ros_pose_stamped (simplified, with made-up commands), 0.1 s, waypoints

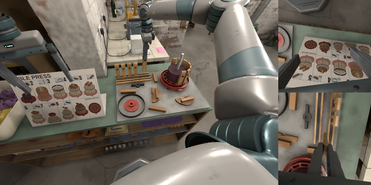R 703 -361 211, 0 0 -100, 94 -34 0, 11. L 520 144 334, 0 0 -100, 0 100 0, 128. Base. Camera 126 -34 610, 58 -28 -76, -44 -90 0
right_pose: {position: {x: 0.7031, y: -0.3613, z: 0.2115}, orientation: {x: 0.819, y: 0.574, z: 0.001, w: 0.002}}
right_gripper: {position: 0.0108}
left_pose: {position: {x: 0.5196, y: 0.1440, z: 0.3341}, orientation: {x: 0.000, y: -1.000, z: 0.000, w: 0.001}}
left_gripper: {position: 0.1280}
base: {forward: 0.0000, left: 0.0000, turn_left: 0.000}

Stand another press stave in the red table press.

right_pose: {position: {x: 0.6070, y: -0.4025, z: 0.2185}, orientation: {x: 0.870, y: 0.492, z: -0.001, w: -0.002}}
right_gripper: {position: 0.0000}
left_pose: {position: {x: 0.5197, y: 0.1430, z: 0.3344}, orientation: {x: 0.000, y: -1.000, z: 0.000, w: 0.001}}
base: {forward: 0.0000, left: 0.0002, turn_left: 0.000}
